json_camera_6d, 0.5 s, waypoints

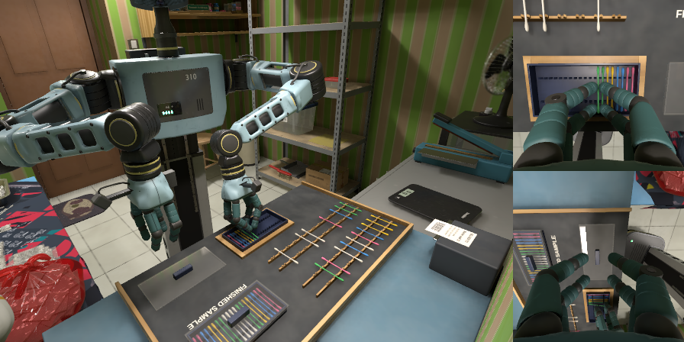R -192 125 563, 4 90 43, -68 -29 67, 26, tips 19 -21 131, 19 21 131, -19 21 131, -19 -21 131. L -25 140 752, 23 95 22, -74 32 -60, 1, tips 19 8 131, 19 -9 130, -19 -9 131, -19 9 131. Base. Camera 492, -4 -90 -43
{"right": {"position": [-0.192, 0.125, 0.563], "rotation": [-0.731, 0.321, -0.603, -0.682, -0.290, 0.672], "gripper": 0.026, "thumb": [0.019, -0.021, 0.131], "index": [0.019, 0.021, 0.131], "middle": [-0.019, 0.021, 0.131], "ring": [-0.019, -0.021, 0.131]}, "left": {"position": [-0.025, 0.140, 0.752], "rotation": [0.639, 0.026, -0.769, -0.735, 0.316, -0.600], "gripper": 0.001, "thumb": [0.019, 0.008, 0.131], "index": [0.019, -0.009, 0.130], "middle": [-0.019, -0.009, 0.131], "ring": [-0.019, 0.009, 0.131]}, "base": [0.000, 0.000, 0.000]}

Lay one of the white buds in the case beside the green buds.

{"right": {"position": [-0.192, 0.126, 0.563], "rotation": [-0.731, 0.320, -0.603, -0.682, -0.290, 0.672], "gripper": 0.026, "thumb": [0.019, -0.021, 0.131], "index": [0.019, 0.021, 0.131], "middle": [-0.019, 0.021, 0.131], "ring": [-0.019, -0.021, 0.131]}, "left": {"position": [-0.018, 0.124, 0.735], "rotation": [0.633, 0.000, -0.774, -0.735, 0.314, -0.601], "gripper": 0.011, "thumb": [0.019, 0.014, 0.131], "index": [0.019, -0.013, 0.131], "middle": [-0.019, -0.013, 0.131], "ring": [-0.019, 0.013, 0.131]}, "base": [0.000, 0.000, 0.000]}
